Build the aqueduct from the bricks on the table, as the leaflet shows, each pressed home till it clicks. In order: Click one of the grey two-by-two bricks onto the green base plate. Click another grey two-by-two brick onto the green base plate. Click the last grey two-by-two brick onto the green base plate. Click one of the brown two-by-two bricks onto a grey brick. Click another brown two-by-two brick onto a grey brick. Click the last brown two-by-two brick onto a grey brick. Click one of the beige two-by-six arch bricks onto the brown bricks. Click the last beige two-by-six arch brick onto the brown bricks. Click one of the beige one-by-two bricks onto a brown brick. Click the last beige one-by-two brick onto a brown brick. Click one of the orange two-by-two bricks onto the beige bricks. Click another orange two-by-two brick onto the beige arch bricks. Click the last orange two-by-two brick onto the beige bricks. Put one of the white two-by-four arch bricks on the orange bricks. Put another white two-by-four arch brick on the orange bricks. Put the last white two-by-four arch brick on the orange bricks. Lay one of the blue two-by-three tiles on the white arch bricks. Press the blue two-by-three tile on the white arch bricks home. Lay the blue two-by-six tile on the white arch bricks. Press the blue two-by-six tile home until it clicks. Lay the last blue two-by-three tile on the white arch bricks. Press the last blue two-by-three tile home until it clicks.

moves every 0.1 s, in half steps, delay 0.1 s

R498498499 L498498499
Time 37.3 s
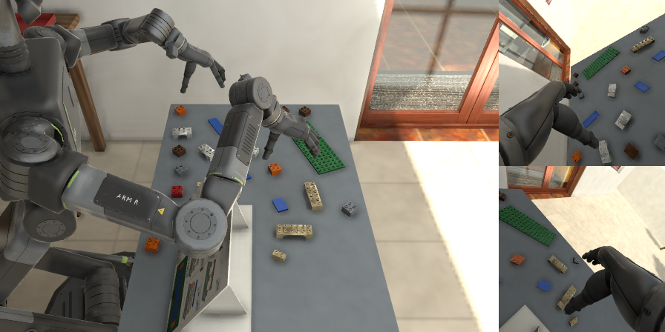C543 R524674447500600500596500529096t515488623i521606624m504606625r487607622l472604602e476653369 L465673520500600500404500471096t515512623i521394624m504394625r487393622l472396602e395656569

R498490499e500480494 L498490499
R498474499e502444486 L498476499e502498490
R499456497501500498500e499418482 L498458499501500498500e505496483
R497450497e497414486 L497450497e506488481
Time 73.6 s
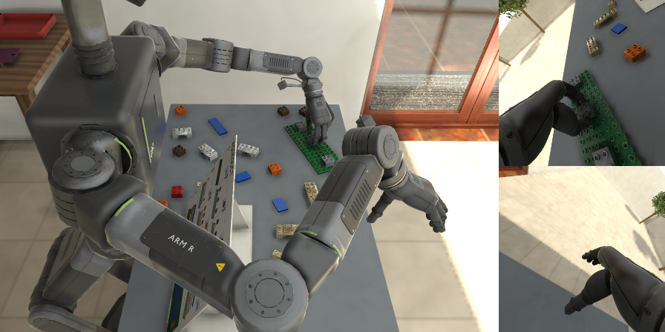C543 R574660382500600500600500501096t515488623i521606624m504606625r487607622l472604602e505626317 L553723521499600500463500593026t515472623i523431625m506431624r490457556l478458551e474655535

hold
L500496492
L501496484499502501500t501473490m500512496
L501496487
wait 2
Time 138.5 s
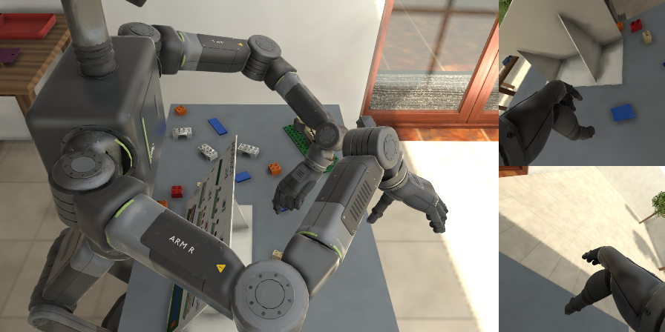C543 R574661382500600500600500501096t515488623i521606624m504606625r487607622l472604602e505626317 L526713435499600500586500552041t515492625i515415625m506457574r490460566l478461559e506642507

L480508429500560497500
L479510431500560497500
L480510432500560500500e513502388
L482510433500562500500e505500385
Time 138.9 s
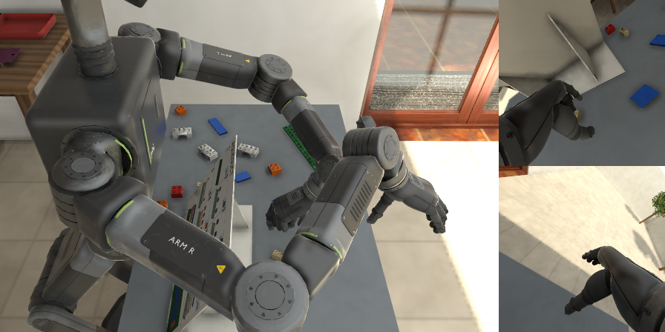C543 R574660382500600500600500501096t515488623i521606624m504606625r487607622l472604602e505626317 L522715420500600500600500509041t515492625i515415625m506457574r490460566l478461559e512645485

L486510443500562500500e493510397
L486514455500560500500e482524414
L489520472500546500500e479532436
L493522487501532499500
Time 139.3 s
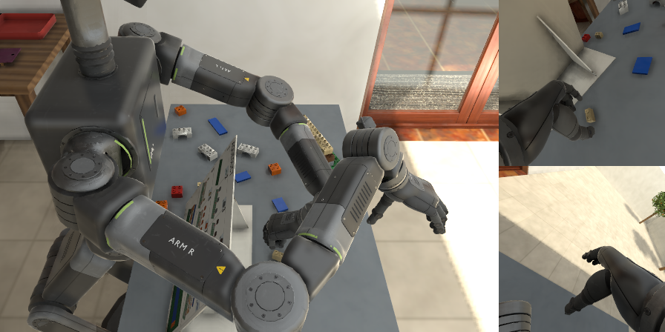C543 R574661381500600500600500501096t515488623i521606624m504606625r487607622l472604602e505626317 L520718408499600500594501465041t515492625i515415625m506457574r490460566l478461559e511647463

L497516497500518497500
hold
hold
hold
hold
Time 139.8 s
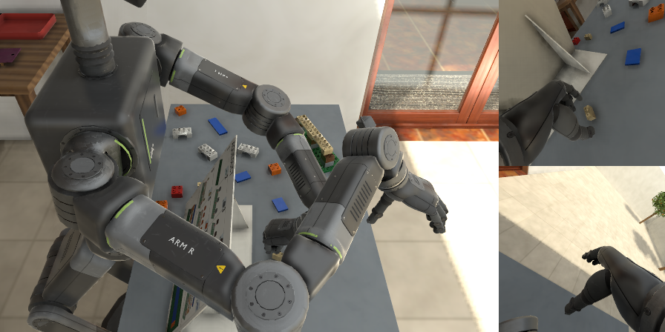C543 R574660382500600500600500501096t515488623i521606624m504606625r487607622l472604602e505626317 L519721407500600500589500455041t515492625i515415625m506457574r490460566l478461559e509650458

hold
L499498504
hold
L499498504
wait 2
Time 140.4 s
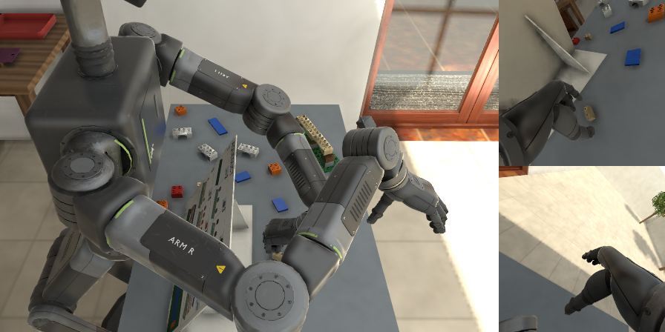C543 R574660382500600500600500501096t515488623i521606624m504606625r487607622l472604602e505626317 L519721408500600500589500455041t515492625i515415625m506457574r490460566l478461559e509650458

L493512501500502500500t500498500i500503500
L489526500t500493500i500508500
L489530500t500489500i500511500
L494524503t500496500i500504500
